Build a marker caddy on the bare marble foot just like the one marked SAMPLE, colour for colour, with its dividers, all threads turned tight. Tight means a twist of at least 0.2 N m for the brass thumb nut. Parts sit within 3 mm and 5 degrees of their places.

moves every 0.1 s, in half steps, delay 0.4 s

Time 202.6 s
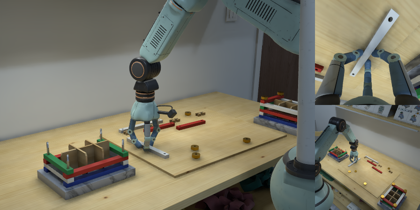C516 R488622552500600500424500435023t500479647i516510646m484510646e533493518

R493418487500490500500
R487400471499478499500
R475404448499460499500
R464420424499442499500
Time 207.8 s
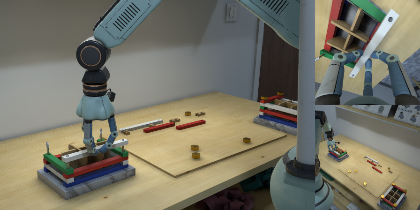C516 R458601494498600504564504424018t500480647i512510646m488510645e525482483

R500510500
R500510500
R500510500
R500510500
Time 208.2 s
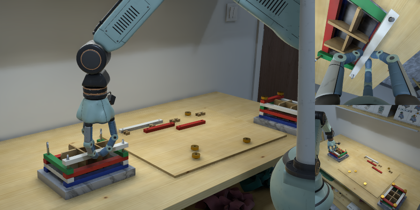C516 R458603494499600504564504424018t500480647i512510646m488510645e524484484

R500508500
hold
hold
Rm501496499
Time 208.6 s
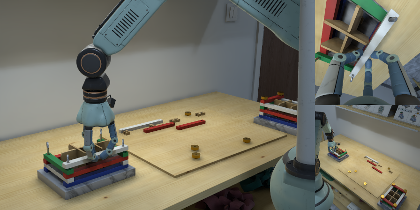C516 R458605494499600504564504424018t500480647i512510646m488510645e523485484

Rt500503498i502498499m498498499
R500500500t500497499i508501500m492501500
Rt500493499i512504501m488504501
Rt500492500i512504502m488504502
Rt500494500i509504501
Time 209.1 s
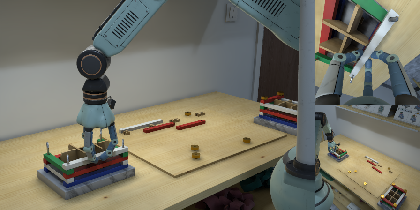C516 R458606494498600504564504424018t500480647i512510646m488510645e523485484

Rt500498500i503502500
Rm499500500
hold
hold
